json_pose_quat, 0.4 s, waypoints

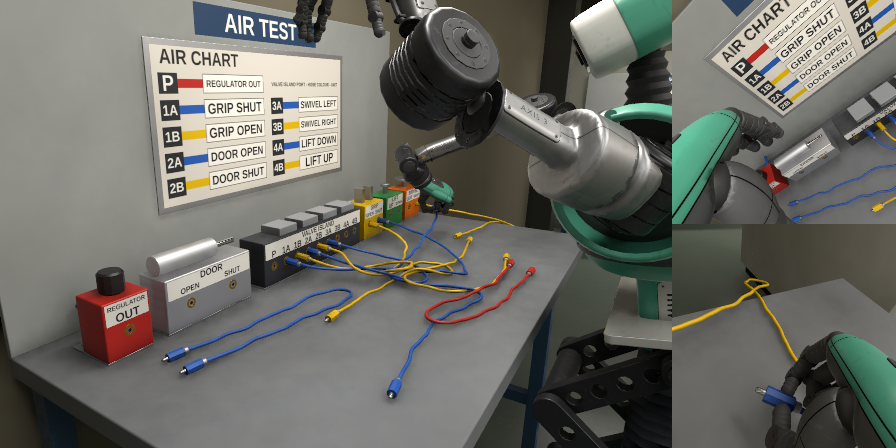R 557 -371 60, 23 -34 -91, -79 -62 3, 1, tips 18 35 106, 19 57 108, 7 45 62, -10 43 56, -22 42 51. L 470 239 487, 0 0 -100, -100 0 0, 96, tips 15 12 123, 21 -106 124, 4 -106 125, -13 -107 122, -28 -104 102. Base. Camera 35 911 404, 54 -80 -27, -83 -56 0
{"right": {"position": [0.557, -0.371, 0.060], "rotation": [0.106, 0.881, -0.425, 0.179], "gripper": 0.001, "thumb": [0.018, 0.035, 0.106], "index": [0.019, 0.057, 0.108], "middle": [0.007, 0.045, 0.062], "ring": [-0.010, 0.043, 0.056], "little": [-0.022, 0.042, 0.051]}, "left": {"position": [0.470, 0.239, 0.487], "rotation": [0.001, 0.707, -0.707, -0.001], "gripper": 0.096, "thumb": [0.015, 0.012, 0.123], "index": [0.021, -0.106, 0.124], "middle": [0.004, -0.106, 0.125], "ring": [-0.013, -0.107, 0.122], "little": [-0.028, -0.104, 0.102]}, "base": [0.000, 0.000, 0.000]}

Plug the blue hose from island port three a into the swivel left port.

{"right": {"position": [0.578, -0.426, 0.062], "rotation": [0.083, 0.957, -0.191, 0.204], "gripper": 0.000, "thumb": [0.021, 0.058, 0.090], "index": [0.024, 0.034, 0.091], "middle": [0.007, 0.044, 0.063], "ring": [-0.010, 0.044, 0.056], "little": [-0.021, 0.042, 0.051]}}
